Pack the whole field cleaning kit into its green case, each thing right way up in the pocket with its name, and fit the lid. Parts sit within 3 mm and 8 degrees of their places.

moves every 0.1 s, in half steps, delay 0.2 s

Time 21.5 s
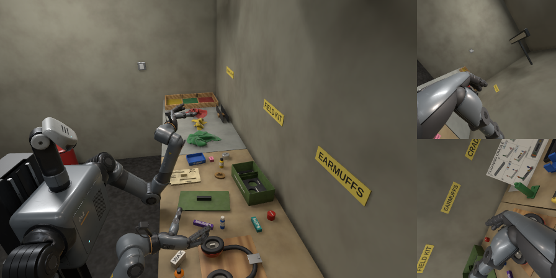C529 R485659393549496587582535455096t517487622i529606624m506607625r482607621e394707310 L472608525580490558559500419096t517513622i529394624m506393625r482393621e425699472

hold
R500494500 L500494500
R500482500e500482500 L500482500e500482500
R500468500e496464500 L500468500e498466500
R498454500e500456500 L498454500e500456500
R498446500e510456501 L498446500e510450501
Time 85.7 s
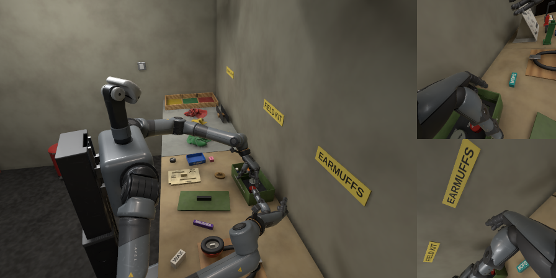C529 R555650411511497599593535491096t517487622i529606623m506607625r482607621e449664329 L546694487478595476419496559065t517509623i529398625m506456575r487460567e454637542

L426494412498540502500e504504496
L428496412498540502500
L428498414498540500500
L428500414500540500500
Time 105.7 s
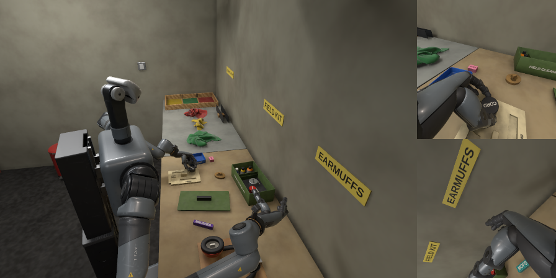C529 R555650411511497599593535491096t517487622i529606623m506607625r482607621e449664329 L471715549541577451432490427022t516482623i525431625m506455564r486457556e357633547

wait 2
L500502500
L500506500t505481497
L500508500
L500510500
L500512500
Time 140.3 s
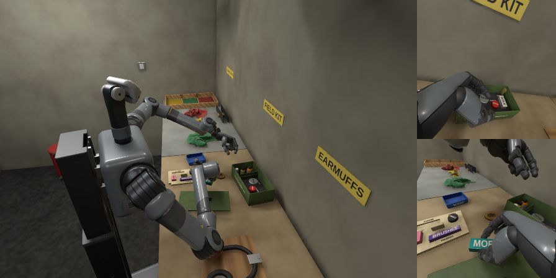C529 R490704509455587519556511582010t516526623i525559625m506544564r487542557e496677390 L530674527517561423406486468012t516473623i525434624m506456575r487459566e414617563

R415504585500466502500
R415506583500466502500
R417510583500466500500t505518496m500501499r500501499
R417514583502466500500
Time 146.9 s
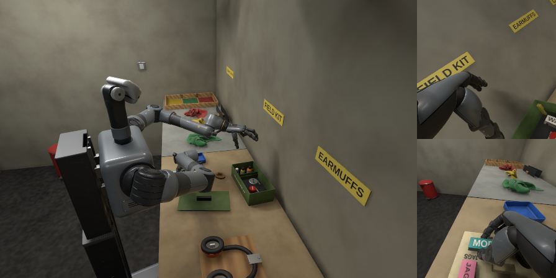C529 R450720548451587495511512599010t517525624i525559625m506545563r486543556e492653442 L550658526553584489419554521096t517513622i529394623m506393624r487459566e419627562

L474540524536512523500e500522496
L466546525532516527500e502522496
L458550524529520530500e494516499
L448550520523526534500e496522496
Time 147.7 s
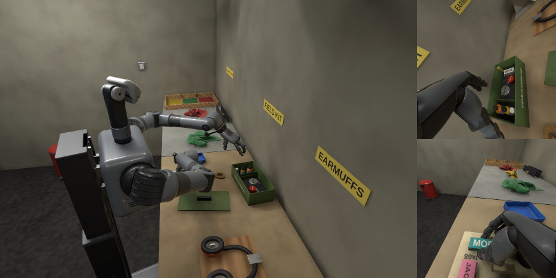C529 R450720548451587495511512599010t517525624i525559625m506545563r486543556e492653442 L530678536518597517423504564096t517513622i529394623m506393624r487459566e417637561

L433518494496544524500e494516497
L435512491492544521500e494514497
L441506491489542515500e494514497
Rt503519495 L449500492489538511500e494514497
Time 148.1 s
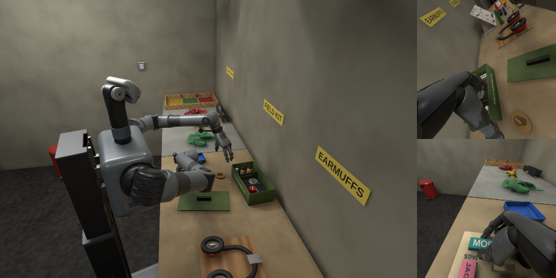C529 R450720548451587495511512599010t517525624i525559625m506545563r486543556e492653441 L517682535506599512445493583096t517513622i529394623m506393624r487459566e416640560

L455498492489536507500e496510498
L463496491488530505500e496508498
L469496495490524503500e498508498
L478496496492518501500
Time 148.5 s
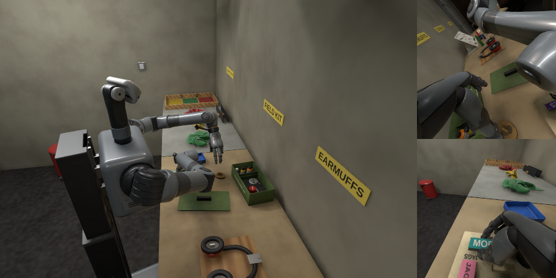C529 R450720548451587495511512599010t517526624i525559625m506545563r486543556e492653441 L504682532501600501473499596096t517513622i529394623m506393624r487459566e414643559

L486496497494512501500
L494498501498506502500
L498500500
L500500500500500500500
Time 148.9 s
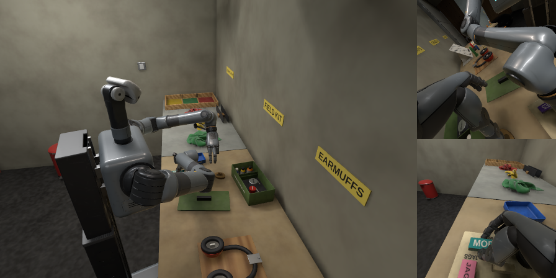C529 R450720548451587495511512599010t517526624i525559625m506545563r486543556e492653441 L501681531501600497483503599096t517513622i529394623m506393624r487459566e413644559

hold
hold
R500502500t502512497i499489496 Lt500496501i500503501m500505500
R500504500t501503499i500497499e502488506 Lt500491502i499509501m500510500
Rt500499500i500501500e505482508 Lt500488501i499511501m500513500
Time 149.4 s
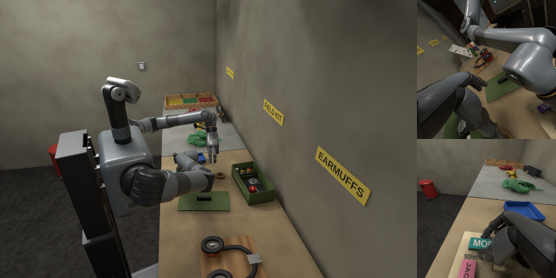C529 R450720548451587495511512599010t517525624i525559625m506545563r486543556e492653441 L501681531501600497483503599096t517513622i529394623m506393624r487459566e413644559

R500502498t500499500i500502500 Lt500486501i499513500m500513500
R500500498t500499500i500503500 Lt500488500i499512500m500513500
R500496500t500498500i500503500 Lt500488500i499512500m500512500
R502478500t501495500i501509501m500499503r500499503 Lt500488500i499512500m500512500
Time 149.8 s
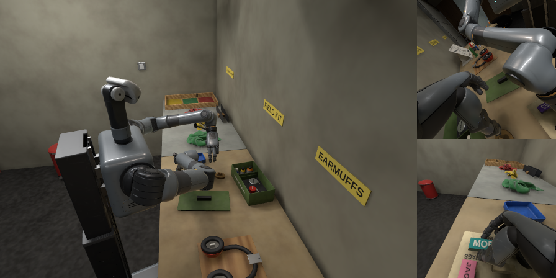C529 R450720548451587495511512599013t516523624i525561624m506545563r486543556e493651442 L501681531501600497483503599070t517497624i528410625m506410624r487459566e413644559

R506458496500502500500t501497500i501509500m500500506r500499505 Lt500488500i499512500m500512500
R521444482500506502500t501500500i500506500m500500506r500499505 Lt500490500i499506500m500505500
R541438466498510504500t500503500m500500506r500499505 Lt500498500i500505500m500505500
R562436453501516508500m500500505r500499505 Lt500498500i500503500
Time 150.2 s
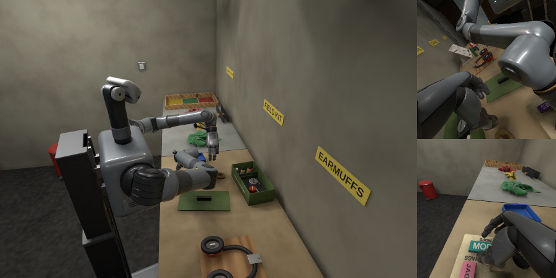C529 R451714548451587496512512599021t517520624i526569625m506545567r487542560e495649441 L501681532501600497483503599045t517484624i526423625m506423624r487459566e413644559

R572440444501520510500m500499505r500499505 Lt500501500i500501500m500501500
R577444437501522510500 Lt500493499i500504499m500503499r500500499
R577446437501522510500 Lt500499500i500501500m500500501r500500501
R579450437501520510500 Lt500493499i500504500m500503500r500500499
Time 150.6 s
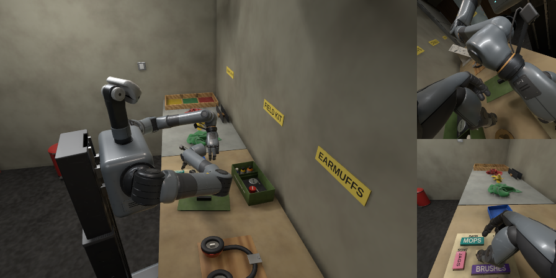C529 R467699536446584504526512596018t517523624i526570625m506544574r487541566e511645423 L501681531501600497483503599038t517481624i526426625m506426624r487459566e413644559

R581452437501520510500 Lt500501500i500499500m500500501r500500501
R581454435501522510500 Li500499500
R587454434501522508500e524472408 Lm500499500
R609450433502526506500 L487512509502504504500
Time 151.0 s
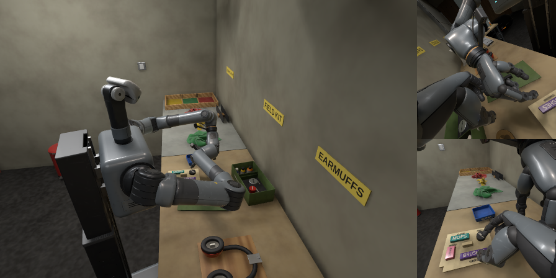C529 R480689522441580513538513592018t517523624i526570625m506544575r487541567e519643404 L503680530502600496482504598041t517478623i527414624m506428625r487459567e414644559

R500500500500500500500 L500500500500500500500t500504501m500496500
R489510515 L494504502502504500500t500505500i496537504m500495500
R497494506504504506500 L495502506t500504500i497533499
Li500505500
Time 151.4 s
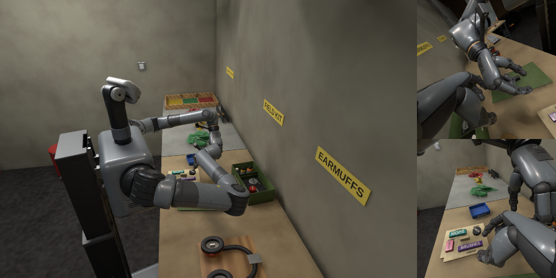C529 R482686518442581511537515592018t517523624i526570625m506544575r487541567e520641402 L505679529501600495475505597042t517482624i526422625m506424625r487459567e414644559

L501498492500506498500i500498501
Li501491501
R495498488 Li501492501
R485496467r500499500 Li501492500
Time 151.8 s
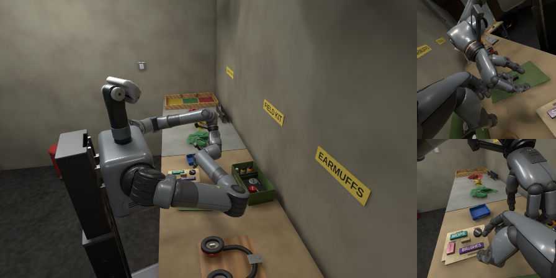C529 R483686518441579514540514591018t517523624i526570625m506544575r487541567e520641400 L505678529503600495478505597041t517484623i526430624m506422625r487459567e414644559

R485490437500496502500e507486443 L498500500
R493484412502490506500 Li500499500
R510478399503482510500
R525474395503474514500
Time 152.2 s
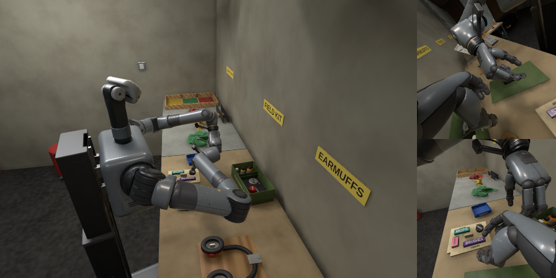C529 R481684508440579514539514591018t517523624i526570625m506544575r487540567e521641392 L504679530503600495478506597046t517484623i526422624m506422625r487459567e415644559

R540470400503470516500
R548466406503470516500r500501500
R555464409503470516500
R559462411501472516500
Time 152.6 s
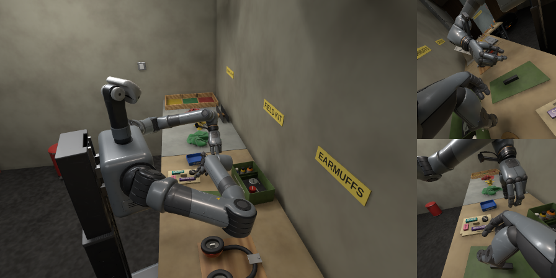C529 R488678483430572503518513597018t517523624i526570625m506544575r487540567e519631368 L505679529503600495478506597045t517484623i526422625m506422625r487459567e415644559

R565460412501476516500
R567462416501478512500
R569462420499482510500
R572462422499486508500
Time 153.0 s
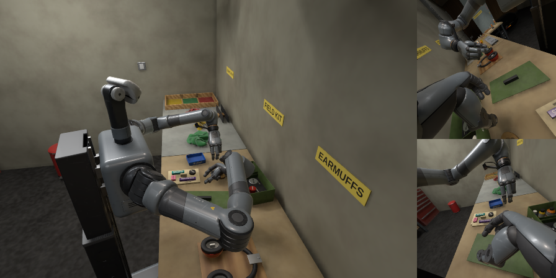C529 R501669464424565492500513599018t517523624i526570625m506544575r487541567e515629358 L505679529503600495478506597045t517484623i526422625m506422625r487459567e415644559

R566464430501490506500
R555470441500494504500e495478488
R542478456
R530484471
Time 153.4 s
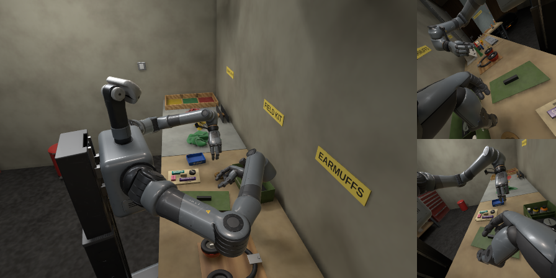C529 R515662448422562486493513599018t517523624i526570625m506544575r487541567e513626353 L505679529503600495478505597045t517484623i526422625m506422625r487459567e415644559

R515492485
R506496496
hold
hold
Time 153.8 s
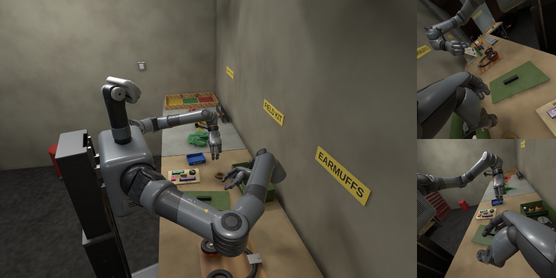C529 R519660444422561486492513599018t517523624i526570625m506544575r487541567e512624352 L505679529503600495478505597045t517484623i526422625m506422625r487459567e415644559

R500500500 L498500500t500499500i500501500m500501500
L482508504i500502500m500502500
L462518507t500495500i500503500m500503500r500500499
L439528515500502500500t500498500r500501500
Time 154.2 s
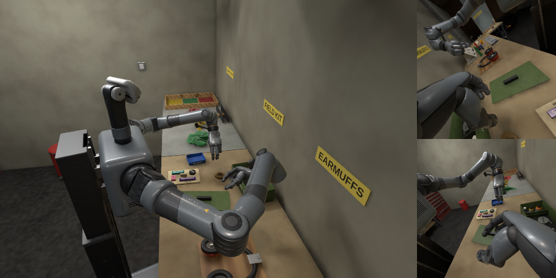C529 R519660444422561486492513599018t517523624i526570625m506544575r487541567e512624352 L503679529503600495479505598044t517484623i526423625m506423625r487459567e413644559

L423536519t500497500
L413542519500502502500t501491499i500505500m500505499r500500498
L411546520502504502500t500499500i500501500m500501500r500499500e418472501
L411550518t500493499i500505499m500505499r500500499e419466497
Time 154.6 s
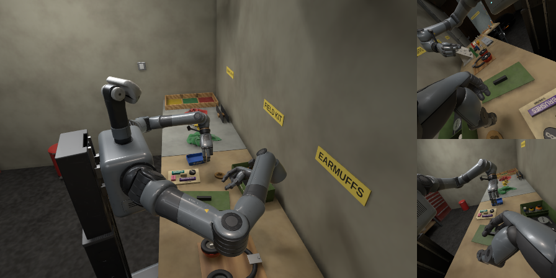C529 R519660444422561486492513599018t517523624i526570625m506544575r487541567e512624352 L490685532503600495479505598039t517481623i526425625m506425625r487460567e402643560

L413552517500502502500t499503500i500499500m500499500r500500501e429470492
L415556517500504502500e433476488
L423558519t500504501e449476488
L439556513500502502500e463488489
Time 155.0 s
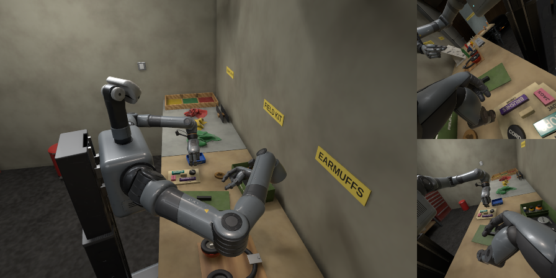C529 R519660444422561486492513599018t517523624i526570625m506544575r487541567e513624352 L471697536502600496482504598032t517476623i526428624m506428624r487460566e384637559

L457552510e479500492
L476542506502502502500
L490530503
L498516500
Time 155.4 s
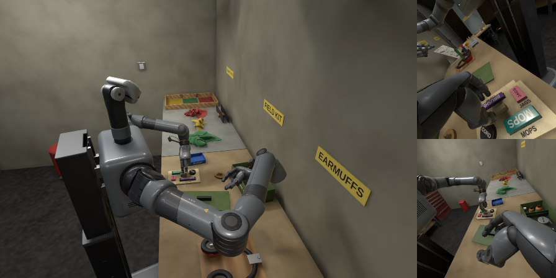C529 R519660444422561486492513599018t517523624i526570625m506544575r487541567e512624352 L458709539501600496484504599036t517480624i526427625m506427624r487460566e375635557

hold
L500500500
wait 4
L500516496500502500500t500494500i500505500m500504501
L498530494500506500500
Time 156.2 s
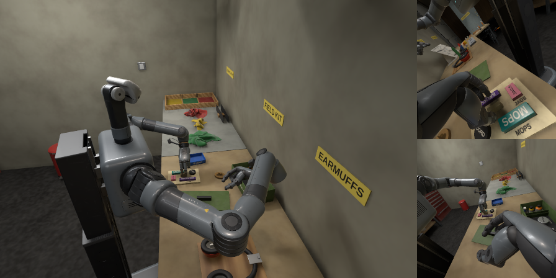C529 R519660444422561486492513599018t517523624i526570625m506544575r487541567e512624352 L458711539500600497484503599036t517480624i526427625m506427624r487460566e375636556

L498530496t500494500i500505500m500505500
L500524498t500495500i500505500m500506500
L500514500t500496500i500505500m500506500
Lt500495500i499505500m500505500
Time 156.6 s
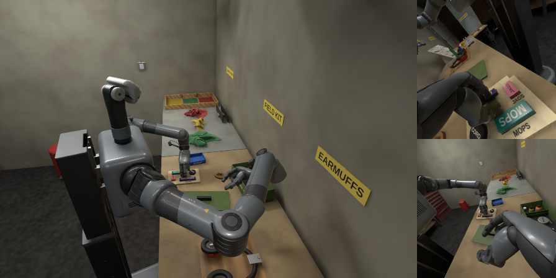C529 R519660444422561486492513599018t517523624i526570625m506544575r487541567e512624352 L458717539500600497487503599025t517474624i525432625m506431625r487460566e376640556

Lt500495500i499505500m500506500
Lt500495500i499505500m500506500
Lt500495500i499506500m500506500
Lt500497499i500502499m500502499
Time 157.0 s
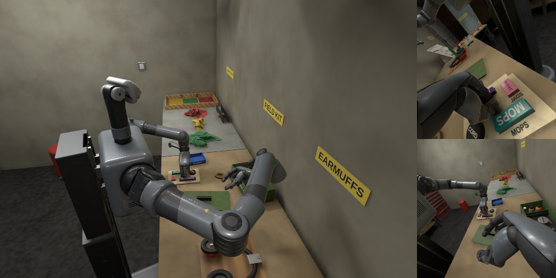C529 R519660444422561486492513599018t517523624i526570625m506544575r487541567e512624352 L458718539500600497487503599015t517469624i525437625m506438625r487460566e376641556

Lt501489496i500505498m500505497r500500498
Lt502481492i499508496m500508495r500500497
Lt502479492i499509497m500509495
Lt503479492i499510496m500510495r500500497
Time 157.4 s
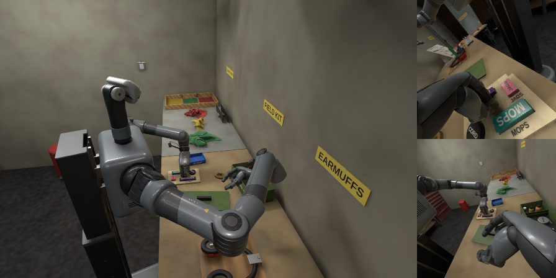C529 R519660444422561486492513599018t517523624i526570625m506544575r487541567e512624352 L458718539500600497487503599008t517465623i525441624m506441625r487460565e376641556

Lr500500497
hold
L500496500r500500497
hold
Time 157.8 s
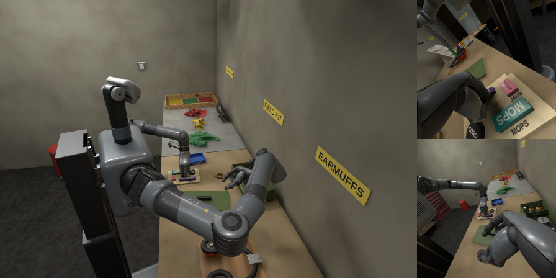C529 R519660444422561486492513599018t517523624i526570625m506544575r487541567e512624352 L458718539500600497487503599006t517464623i525441624m506441624r487459562e376641556

hold
L500498498r500499498
hold
hold
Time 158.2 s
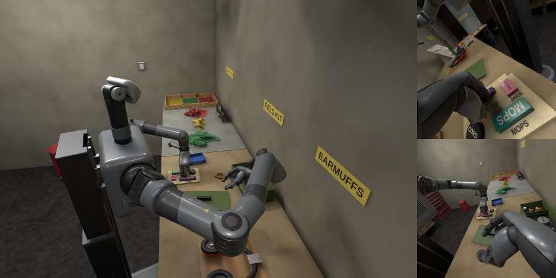C529 R519660444422561486492513599018t517523624i526570625m506544575r487541567e512624352 L458718539500600497487503599006t517464623i525441624m506441624r487459558e376640556

L500478500r500499499
L502458500500496500500
L510438497498486500500
L520424496498478500500
L536422493496470498500
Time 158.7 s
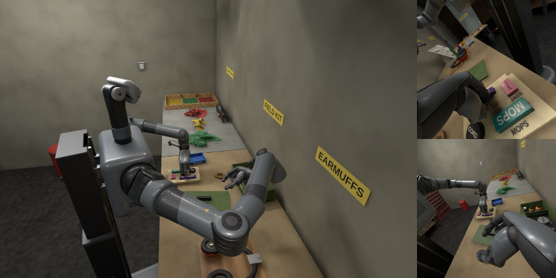C529 R519660444422561486492513599018t517523624i526570625m506544575r487541567e513624352 L458712539500600497484503599006t517464623i525441624m506441624r487458557e375636556

L547428490496466498500
L559436489496464498500e513478507
L569442486496464498500
L575452486496462498500
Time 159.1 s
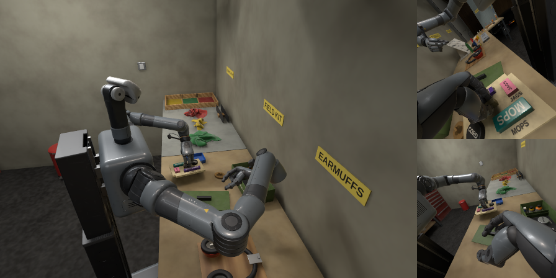C529 R519660444422561486492513599018t517523624i526570625m506544575r487541567e513624352 L465698537502600495465505593006t517464623i525441624m506441624r487458557e374630557

L577458485498462498500
L579466483498464496500
L583470481498464496500
L585474483498462496500
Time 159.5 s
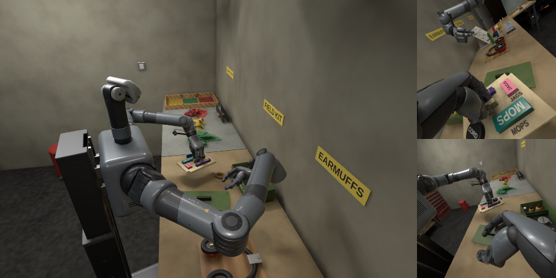C529 R519660444422561486492513599018t517523624i526570625m506544575r487541567e513624352 L481687534504600493440508580006t517464623i525441624m506441624r487458557e380630559

L585476483498462496500
L585480483498464496500
L587484483498464494500
L587488481499462494500
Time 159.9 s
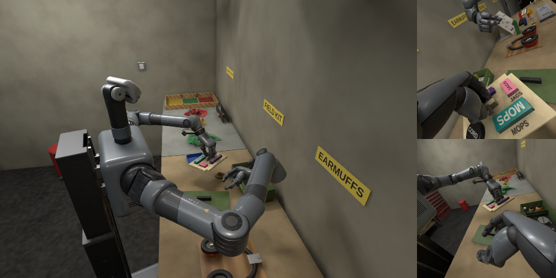C529 R519660444422561486492513599018t517523624i526570625m506544575r487541567e513624352 L502681530508599493419511558006t517464623i525441624m506442624r487458557e393636561

L587490481500462496500
L587492481500462496500
L587496481501462494500
L587498481501464494500
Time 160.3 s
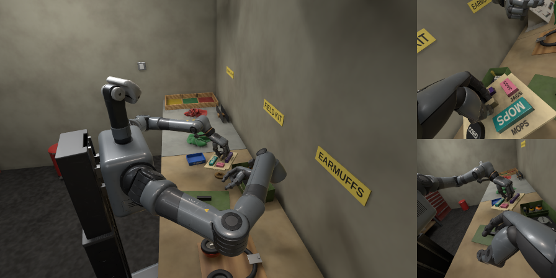C529 R519660444422561486492513599018t517523624i526570625m506544575r487541567e513624352 L518679527512599494408514536006t517464623i525441624m506442624r487458557e404642560

L587500481502464496500
L589504480502462496500
L589508480502462496500
L585514481504462496500
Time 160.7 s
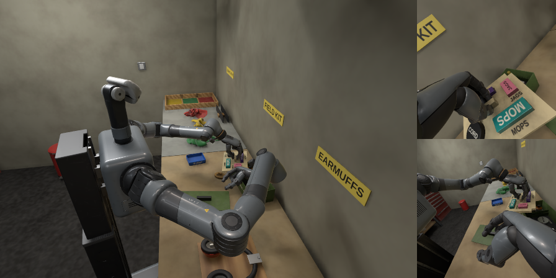C529 R519660444422561486492513599018t517523624i526570625m506544575r487541567e513624352 L540678522517599498402517506006t517464623i525441624m506442624r487458557e427653552

L581518481504466496500
L569526484502476496500
L551532488502486496500
L528532494
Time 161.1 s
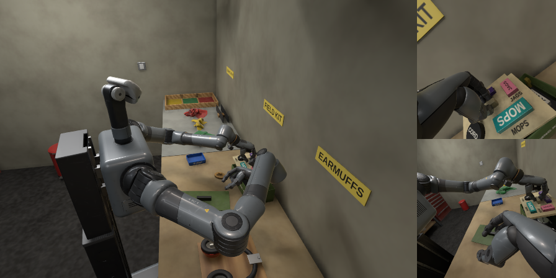C529 R519660444422561486492513599018t517523624i526570625m506544575r487541567e513624352 L556681519519598503403519483006t517465623i525441624m506442624r487458557e440656543

L510526499
L500516502502500500500
L498506500
hold
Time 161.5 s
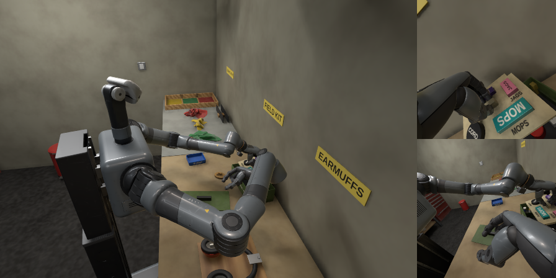C529 R519660444422561486492513599018t517523624i526570625m506544575r487541567e512624352 L564688517520598505405520477006t517465623i525441624m506442624r487458557e446658537

hold
hold
hold
L498498500
hold
